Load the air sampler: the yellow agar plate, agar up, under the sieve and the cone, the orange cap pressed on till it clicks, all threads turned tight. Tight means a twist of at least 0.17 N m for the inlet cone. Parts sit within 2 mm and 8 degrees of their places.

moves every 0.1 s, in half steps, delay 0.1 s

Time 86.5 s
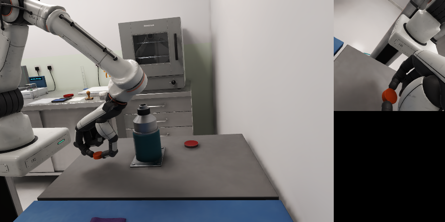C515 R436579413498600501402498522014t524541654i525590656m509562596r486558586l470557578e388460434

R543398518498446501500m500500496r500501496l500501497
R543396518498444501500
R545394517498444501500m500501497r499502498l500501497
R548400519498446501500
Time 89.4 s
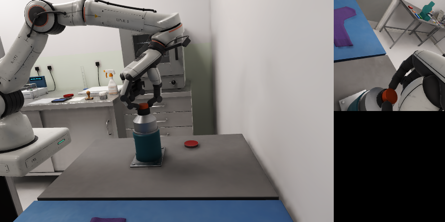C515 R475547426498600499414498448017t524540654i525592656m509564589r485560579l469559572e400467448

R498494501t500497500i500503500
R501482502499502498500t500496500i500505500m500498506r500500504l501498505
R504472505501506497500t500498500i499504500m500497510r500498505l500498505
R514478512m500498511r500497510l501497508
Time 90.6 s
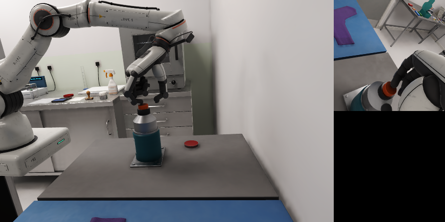C515 R479545429500600499413499450022t524535654i524597652m509562605r486557594l470556584e403470450

Ri499502508
hold
Ri498503509
R504528501i498504510
R504514501i498504511
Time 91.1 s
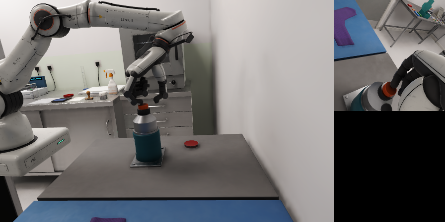C515 R479545429500600498413499450022t524536654i525596652m509562605r486557594l470555585e403471450

R503500501i498505511
R494496495i498506509
R482496489504500501500
R474504483503500501500i499508503
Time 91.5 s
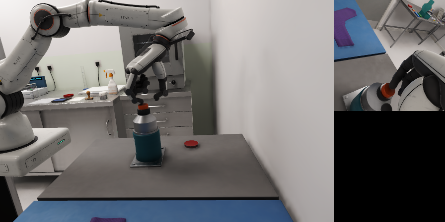C515 R479543429500600499414499450021t524536654i524594659m509562605r486557594l470555585e403470450

R473512481501500502500i499508502
R482524489i499508501
R492524494i500499496
R496514499i501496495
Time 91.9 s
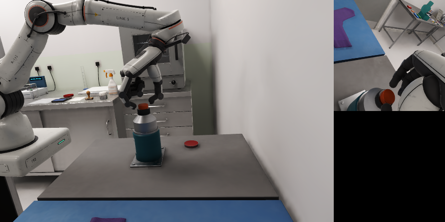C515 R475545426498600499414498450025t524536654i523602662m509562605r486557594l470555585e400468449

Ri501496496
hold
hold
Rt500503501i500497500
Rt500508501i500495500
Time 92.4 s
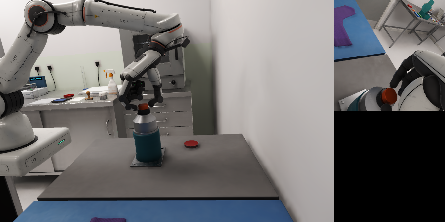C515 R475547426498600499414498450023t524535654i524598657m509562605r486557594l470555585e400467448

Rt501510500i501495500
Rt500498500i501495500
Rt500498499i500498499
Rt500499499m500500498r500501497l500500498
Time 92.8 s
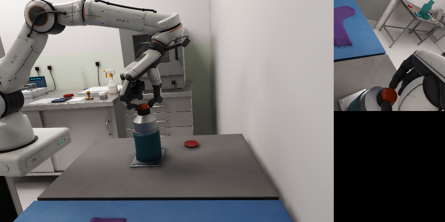C515 R475547426498600499414498450017t524539656i524594657m509562605r486557594l470555585e400467449

Rt500502499i500498499m500500497r500501496l500501497
R499496498m500500496l500501497
R497494499r500500497
R497492499m500500498l501500499
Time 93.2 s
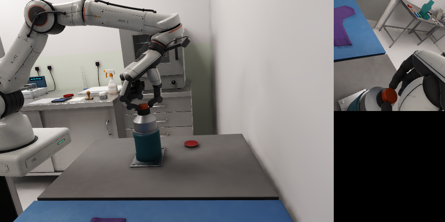C515 R475547426498600499414498450018t524538655i524593657m509562602r486557591l470556582e400467448

R497492499i500497499
hold
Rt500501500r500501499l500500499
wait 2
R497498499500498500500t500498503i499501503l501500500
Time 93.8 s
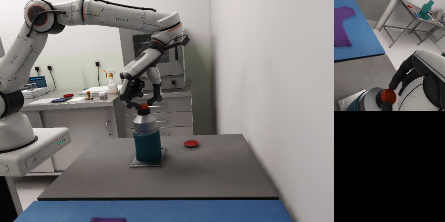C515 R475546426498600499414498450016t524540654i524591656m509562600r486558588l470556580e400467448

Rt500485515i497516515m500500502r500499502l501500502
R497498499500498500500t499467521i496537520m500500503r500500503l501499503
R497498499500498500500t501463516i498539515m500500505r500500503l500499503
R497498499500496500500t499475506r500500503l500500503
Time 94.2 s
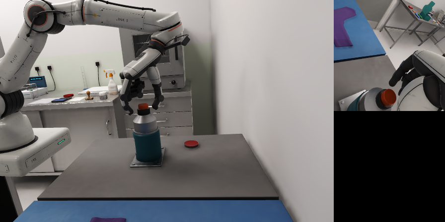C515 R475546426498600499414498448055t524515674i520621676m509562603r486558591l470556582e399467449

R498494501t498490501i501509501l500500502
R498480501t499495500i501502500
R496460499
R484438501t499498500
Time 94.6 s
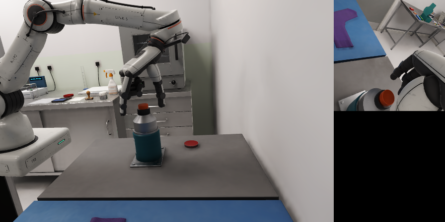C515 R475543426498600499415498447081t523497677i521637678m509562605r486557593l470555585e399467449

R471422503
R456420506
R448430508
R456448506
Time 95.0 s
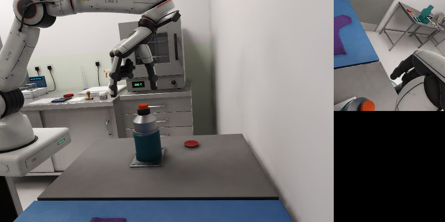C515 R468527427499600499415499447083t522495677i522637678m509562605r486557593l470555585e392461449

R468466504
R482486502
R492496500
hold
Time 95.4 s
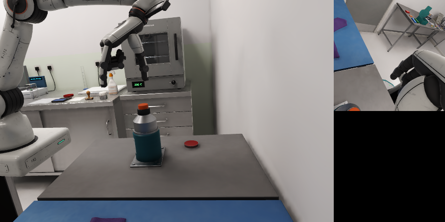C515 R462521428499600499415498447082t522495677i522637678m509562605r486557593l470555585e385457449

hold
hold
hold
R495500497
hold
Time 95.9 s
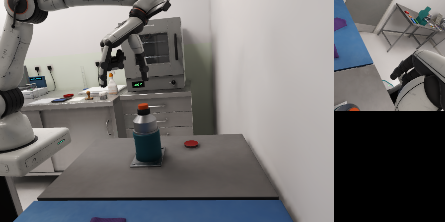C515 R462521428498600499415498447082t522495677i522637678m509562605r486557593l470555585e386457449

hold
hold
hold
hold
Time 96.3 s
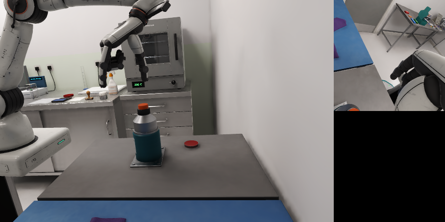C515 R462521428498600499415498447082t522495677i522637678m509562605r486557593l470555585e386457449

hold
hold
hold
hold
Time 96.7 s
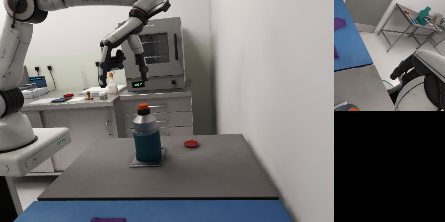C515 R462521428498600499415498447082t522495677i522637678m509562605r486557593l470555585e386457449

done
